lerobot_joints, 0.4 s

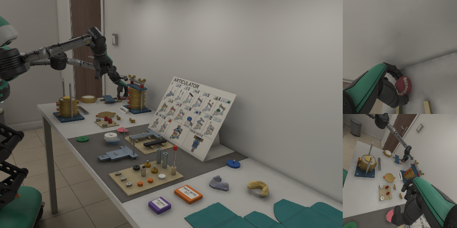R joints 126 40 -94 63 131 -85 -51, 605 -180 263, -1 1 -100, 20 98 1, 26, tips 17 18 107, 16 76 107, 6 44 74, -10 40 66, -22 39 59. L joints 109 31 -120 39 77 -61 64, 734 438 15, -7 7 -100, -67 -75 -1, 50, tips 15 -13 125, 24 -79 126, 6 -77 126, -10 -40 66, -21 -39 60. Torso joints 155. Base. Camera 650 -1449 513, 22 93 -31, 98 -21 6
{"right_j1.pos": 126.4, "right_j2.pos": 40.0, "right_j3.pos": -93.6, "right_j4.pos": 62.8, "right_j5.pos": 130.8, "right_j6.pos": -84.7, "right_j7.pos": -51.3, "right_grip.pos": 27, "right_thumb_x.pos": 16.7, "right_thumb_y.pos": 18.4, "right_thumb_z.pos": 106.6, "right_index_x.pos": 16.2, "right_index_y.pos": 75.8, "right_index_z.pos": 107.5, "right_middle_x.pos": 6.3, "right_middle_y.pos": 43.7, "right_middle_z.pos": 74.1, "right_ring_x.pos": -9.8, "right_ring_y.pos": 40.2, "right_ring_z.pos": 65.9, "right_little_x.pos": -21.6, "right_little_y.pos": 39.5, "right_little_z.pos": 59.4, "left_j1.pos": 109.1, "left_j2.pos": 31.1, "left_j3.pos": -119.5, "left_j4.pos": 38.8, "left_j5.pos": 77.0, "left_j6.pos": -61.1, "left_j7.pos": 64.0, "left_grip.pos": 52, "left_thumb_x.pos": 15.0, "left_thumb_y.pos": -13.1, "left_thumb_z.pos": 124.7, "left_index_x.pos": 23.8, "left_index_y.pos": -79.5, "left_index_z.pos": 125.6, "left_middle_x.pos": 6.1, "left_middle_y.pos": -77.2, "left_middle_z.pos": 125.8, "left_ring_x.pos": -9.7, "left_ring_y.pos": -40.1, "left_ring_z.pos": 65.8, "left_little_x.pos": -20.7, "left_little_y.pos": -38.8, "left_little_z.pos": 59.6, "t1.pos": 155.3, "forward.pos": 0.0, "left.pos": 0.0, "turn_left.pos": 0.0}

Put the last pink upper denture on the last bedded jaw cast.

{"right_j1.pos": 126.4, "right_j2.pos": 40.0, "right_j3.pos": -93.6, "right_j4.pos": 62.7, "right_j5.pos": 130.8, "right_j6.pos": -84.8, "right_j7.pos": -51.3, "right_grip.pos": 28, "right_thumb_x.pos": 16.7, "right_thumb_y.pos": 19.1, "right_thumb_z.pos": 106.6, "right_index_x.pos": 16.4, "right_index_y.pos": 75.6, "right_index_z.pos": 107.5, "right_middle_x.pos": 6.3, "right_middle_y.pos": 43.7, "right_middle_z.pos": 74.2, "right_ring_x.pos": -9.8, "right_ring_y.pos": 40.2, "right_ring_z.pos": 65.9, "right_little_x.pos": -21.2, "right_little_y.pos": 39.4, "right_little_z.pos": 58.8, "left_j1.pos": 108.9, "left_j2.pos": 31.0, "left_j3.pos": -119.5, "left_j4.pos": 38.5, "left_j5.pos": 77.2, "left_j6.pos": -61.1, "left_j7.pos": 63.8, "left_grip.pos": 50, "left_thumb_x.pos": 14.9, "left_thumb_y.pos": -11.9, "left_thumb_z.pos": 124.7, "left_index_x.pos": 23.9, "left_index_y.pos": -72.2, "left_index_z.pos": 125.7, "left_middle_x.pos": 6.1, "left_middle_y.pos": -76.9, "left_middle_z.pos": 125.6, "left_ring_x.pos": -9.9, "left_ring_y.pos": -40.4, "left_ring_z.pos": 66.0, "left_little_x.pos": -21.2, "left_little_y.pos": -38.8, "left_little_z.pos": 59.7, "t1.pos": 155.2, "forward.pos": 0.0, "left.pos": -0.1, "turn_left.pos": 0.0}
